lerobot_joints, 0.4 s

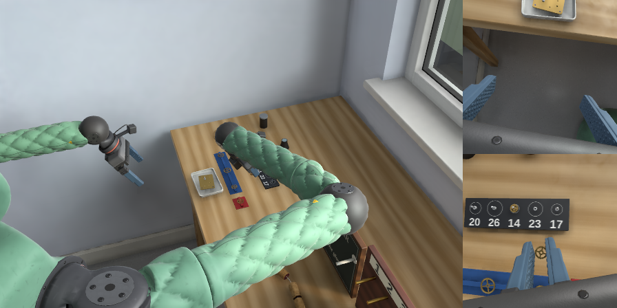R joints 80 41 -95 93 56 -81 -81, 891 -258 771, 32 -27 -91, -66 -75 0, 16. L joints 63 47 -73 112 -107 63 -2, 747 91 822, 22 -45 -86, -90 -44 1, 110. Torso joints 604. Camera -274 -589 1872, 72 25 -65, 30 -95 -4
{"right_j1.pos": 79.7, "right_j2.pos": 41.2, "right_j3.pos": -95.2, "right_j4.pos": 93.2, "right_j5.pos": 56.0, "right_j6.pos": -81.0, "right_j7.pos": -81.0, "right_grip.pos": 14, "left_j1.pos": 63.5, "left_j2.pos": 46.7, "left_j3.pos": -73.3, "left_j4.pos": 112.5, "left_j5.pos": -107.1, "left_j6.pos": 63.4, "left_j7.pos": -1.5, "left_grip.pos": 100, "t1.pos": 604.1}

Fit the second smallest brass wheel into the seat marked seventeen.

{"right_j1.pos": 79.0, "right_j2.pos": 44.1, "right_j3.pos": -96.1, "right_j4.pos": 91.1, "right_j5.pos": 55.8, "right_j6.pos": -77.2, "right_j7.pos": -84.4, "right_grip.pos": 0, "left_j1.pos": 63.5, "left_j2.pos": 46.7, "left_j3.pos": -73.3, "left_j4.pos": 112.5, "left_j5.pos": -107.1, "left_j6.pos": 63.4, "left_j7.pos": -1.5, "left_grip.pos": 100, "t1.pos": 604.3}
